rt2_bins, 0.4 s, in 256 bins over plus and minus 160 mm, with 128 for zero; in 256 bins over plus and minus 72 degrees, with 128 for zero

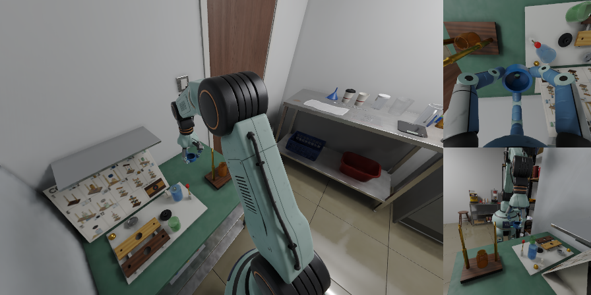R 537 -85 274, 2 1 -100, 47 88 1, 47, tips 0 -31 146, 28 16 146, -27 15 146. Base. Camera 33 154 781, 58 -51 -64, -66 -75 0

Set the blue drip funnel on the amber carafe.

0 118 63 169 128 128 128 197 128 128 128 128 128 128 128 128 128 128 128 128
